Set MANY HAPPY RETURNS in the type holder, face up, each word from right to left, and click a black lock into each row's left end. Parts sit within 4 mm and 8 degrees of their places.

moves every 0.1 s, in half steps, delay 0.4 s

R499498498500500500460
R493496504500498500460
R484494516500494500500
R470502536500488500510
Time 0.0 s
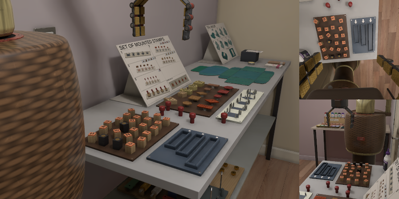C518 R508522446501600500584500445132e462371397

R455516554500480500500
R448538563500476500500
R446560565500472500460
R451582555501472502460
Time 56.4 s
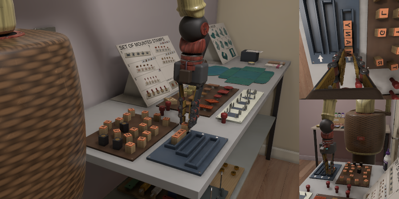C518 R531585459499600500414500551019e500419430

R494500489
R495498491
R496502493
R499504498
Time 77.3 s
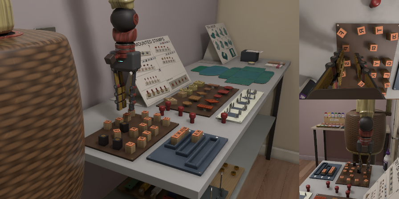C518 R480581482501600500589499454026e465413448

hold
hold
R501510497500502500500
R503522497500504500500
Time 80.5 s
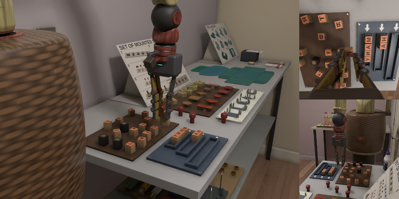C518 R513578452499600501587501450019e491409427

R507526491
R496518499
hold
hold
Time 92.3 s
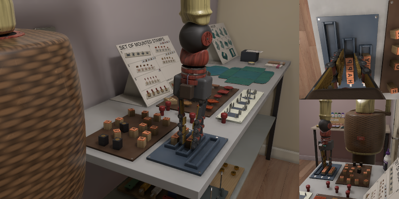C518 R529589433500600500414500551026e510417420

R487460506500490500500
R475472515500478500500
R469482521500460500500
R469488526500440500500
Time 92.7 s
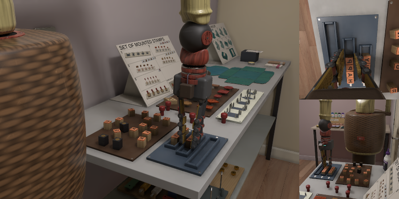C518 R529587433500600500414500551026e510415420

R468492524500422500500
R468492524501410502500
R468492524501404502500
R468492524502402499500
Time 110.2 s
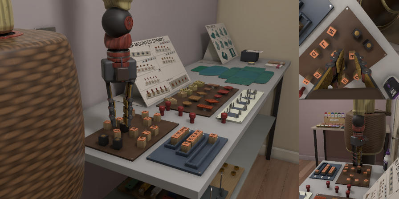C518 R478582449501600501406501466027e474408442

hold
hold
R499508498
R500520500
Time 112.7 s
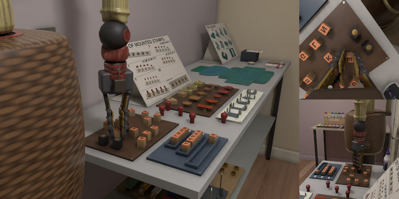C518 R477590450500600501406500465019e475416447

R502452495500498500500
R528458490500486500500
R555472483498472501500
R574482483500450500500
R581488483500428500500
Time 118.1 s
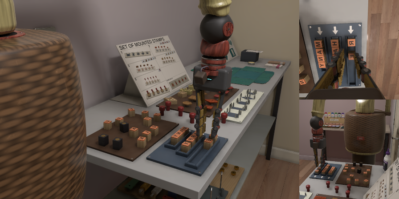C518 R541583438500600500586500450025e511415417

R424494592502492499500
R426496591502492499500
R429500588501492502500
R436502579501492502500
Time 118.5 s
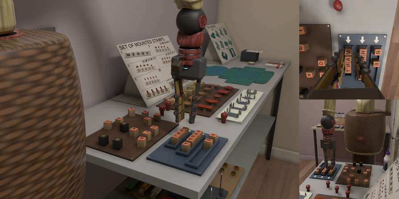C518 R527580456500600500589499454024e500412428

R454506558503494501500
R472508535503496501500
R487506513
hold
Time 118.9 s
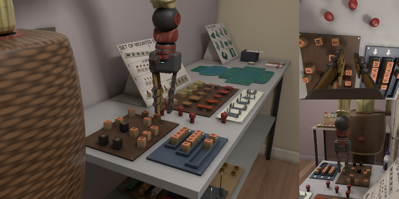C518 R513580473501600500591499459025e487413441

R501496496
hold
hold
hold
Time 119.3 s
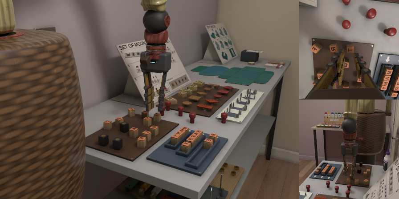C518 R506582483500600500592500462025e482416446

hold
R503496497
hold
hold
hold
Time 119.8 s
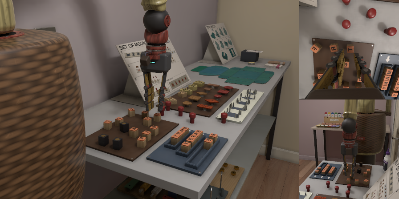C518 R506582483500600501592500462025e482416446

R502510495500498500500
R504524494
R502530495
R501524497500500500487
R499516496
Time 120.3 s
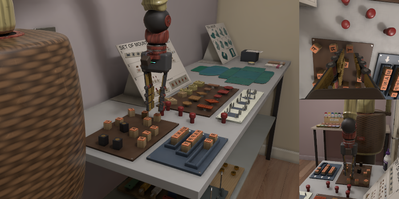C518 R506582483500600501592500462025e482416446

R499510498
hold
hold
hold
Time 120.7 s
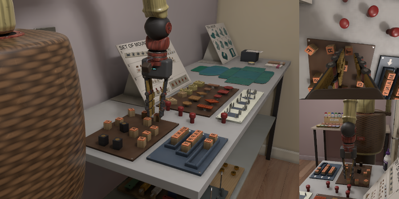C518 R507588482500600500593500462024e484421447

hold
hold
R501486497
R501474496
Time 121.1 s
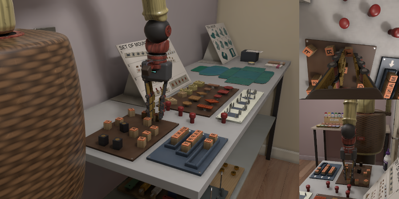C518 R506589482500600500593500462020e484422448

R501458497
R502452493
R514456472500502500500
R530470445500504500500
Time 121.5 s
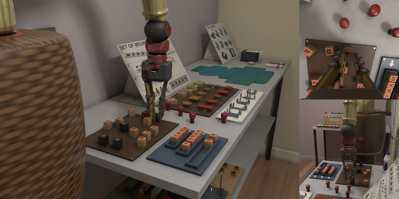C518 R506589482500600500593500462019e484422448

R546482419500506500500
R555488403500508500500
R556492394500508500500
R556494394500508500500
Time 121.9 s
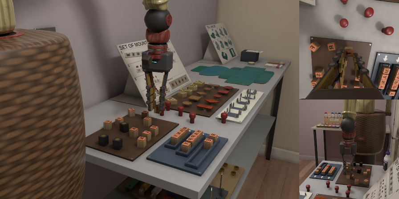C518 R507581481500600501593500462019e483414444

R556498394498508501500
R556500394497508499500
R555502396497508499500
R553506401499508498500
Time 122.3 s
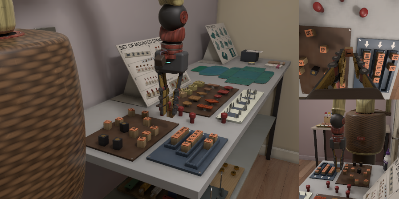C518 R517578464500600501591500458019e493410433

R543512417500506500500
R532518438498504501500
R516524467497502499500
R503526490
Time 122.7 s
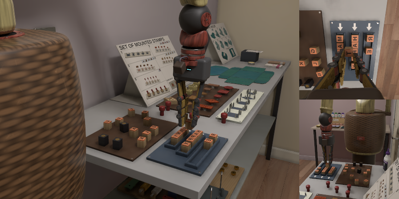C518 R530578439500600501588500452019e505409419

R496518501
hold
hold
hold
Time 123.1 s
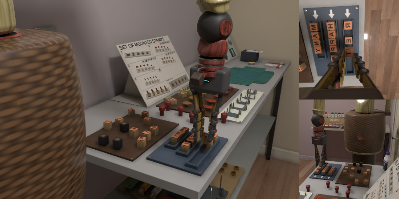C518 R538582426500600501586501449019e512412411

hold
hold
hold
R496496501
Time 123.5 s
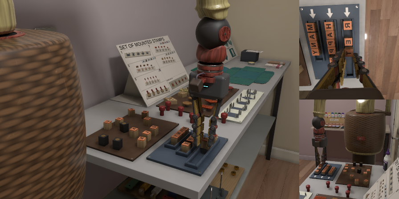C518 R538585426500600500586500449019e513414411

hold
R496496499
hold
hold
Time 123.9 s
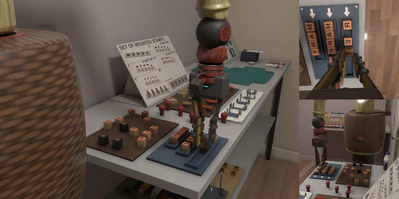C518 R538585426500600500586500449019e513414411

R498502501
R499508504
R499512504
R501510504
R503506509
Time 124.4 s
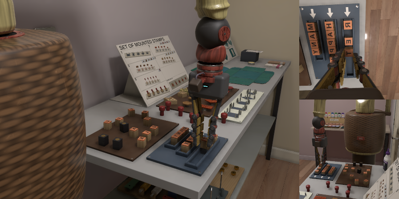C518 R538585426500600500586500449019e513414411

R507502514
R508498516
R508498516
R505498513
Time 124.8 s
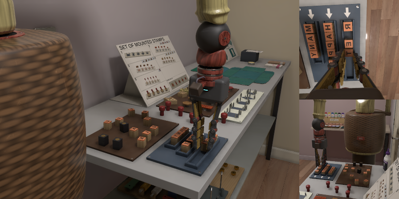C518 R538588427500600500586500449019e514417412

R501500508
hold
R498498501
hold
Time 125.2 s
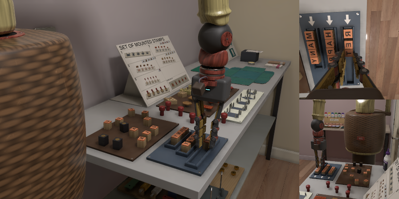C518 R540588431500600500586500449019e514418414

hold
R498496501500500500510
R498496501500500500507
hold
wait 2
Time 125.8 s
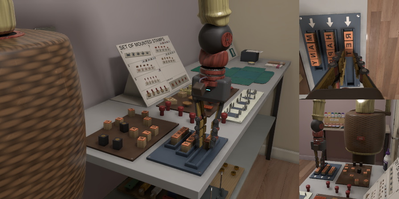C518 R541589431500600500586500449019e514419415

hold
R497486499
R497468499
R485460505
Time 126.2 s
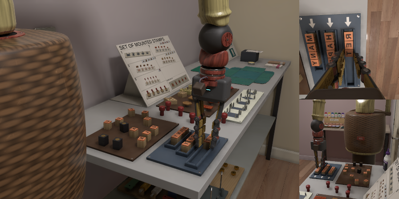C518 R541589431500600500586500449024e514419415

R458466514500498500500
R429476529500496500500
R408484540500492500500
R397488544500490500500
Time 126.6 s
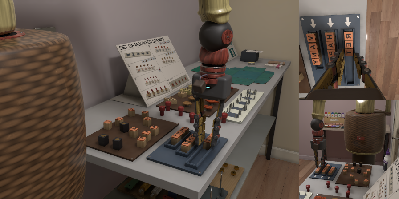C518 R541586431500600500586500449026e513417414

R393490545500490500500
R392492543500490500500
R395494545501490502500
R393496545501490502500
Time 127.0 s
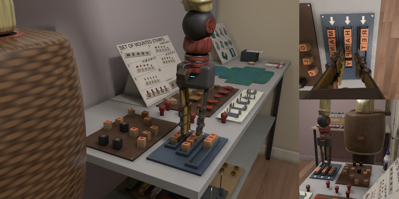C518 R528581437500600500588500452026e505411420

R395496545500490500500
R395498545500490500500
R392500543500490500500
R399502543502490499500
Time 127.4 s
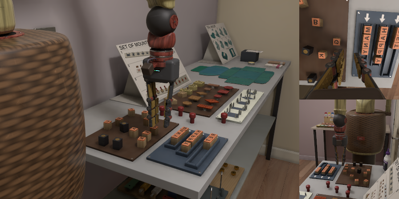C518 R506580447501600500591499458026e491408431

R406504539502490499500
R424506531500492500500
R447508518500494500500
R474506509
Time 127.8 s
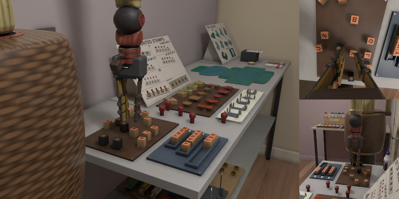C518 R483580457501600500594499465026e475407443

R490502501
hold
R501498496
hold
